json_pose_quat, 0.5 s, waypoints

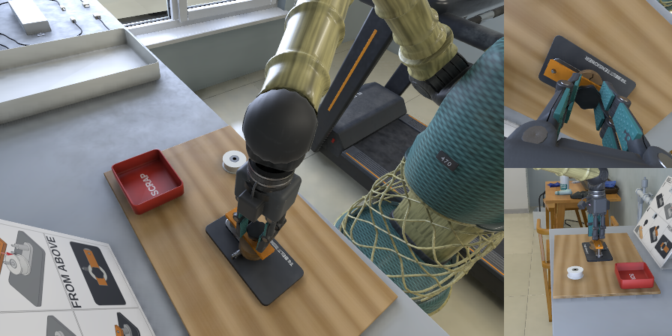R 810 34 941, 0 -1 -100, -46 89 0, 32. Camera 980 261 1397, -36 -58 -73, -90 43 10
{"arm": {"position": [0.810, 0.034, 0.941], "rotation": [0.001, 0.235, -0.972, 0.003], "gripper": 0.032}}

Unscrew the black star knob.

{"arm": {"position": [0.810, 0.035, 0.942], "rotation": [0.001, 0.712, -0.702, 0.005], "gripper": 0.023}}
